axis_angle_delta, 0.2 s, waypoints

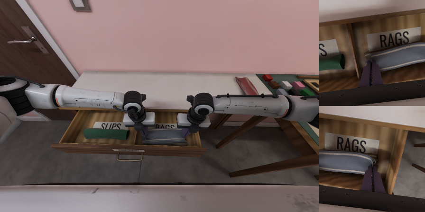R 372 -132 738, 0 7 -100, -2 -100 -7, 4. L 379 75 739, 0 -6 -100, -2 -100 6, 4. Base. Head 0 52. Camera 145 0 1276, 61 0 -79, 0 -100 0

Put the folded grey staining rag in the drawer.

right position: 0.0 -0.3 -2.6; rotation: -0.84 -0.29 -0.45 0.3; gripper: 0.5
left position: 0.0 0.0 -2.6; rotation: 0.71 -0.69 -0.11 0.2; gripper: 0.5
